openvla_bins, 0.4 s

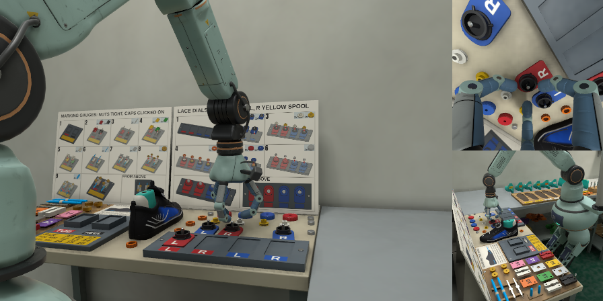R 14 156 807, 3 99 10, -99 4 -10, 38, tips 0 -27 132, 23 13 132, -23 13 132. Base. Camera 265, -4 -99 -10

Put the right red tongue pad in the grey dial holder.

128 139 128 128 128 128 67 128 128 128 128 128 128 128 128 128 128 128 128
